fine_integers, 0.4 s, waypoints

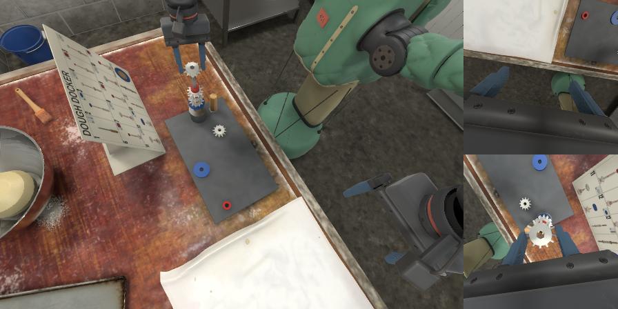R 738 71 274, 5 25 -97, 98 -20 0, 52. L 604 605 380, 0 0 -100, 0 -100 0, 110. Camera 858 502 737, -22 -29 -93, -90 43 8
73762,7053,27443,-22937,-18723,-2931,5154,60417,60476,37950,31404,9,-29,11000

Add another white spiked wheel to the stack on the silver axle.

73721,7023,25575,-22933,-18725,-2934,4262,60415,60476,37958,31394,19,-29,11000
